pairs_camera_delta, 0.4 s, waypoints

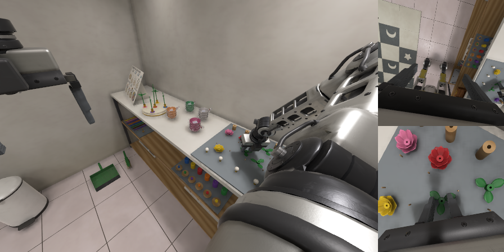R 300 122 655, 1 57 82, 100 1 -1, 30. L -247 6 222, 0 82 57, 71 -41 58, 110. Base. Head -45 35. Camera 503, 0 -82 -57

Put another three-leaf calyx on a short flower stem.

R: position x=+0 y=+0 z=+0 grip=-30 | base forward=+0 left=+0 turn_left=+0.0
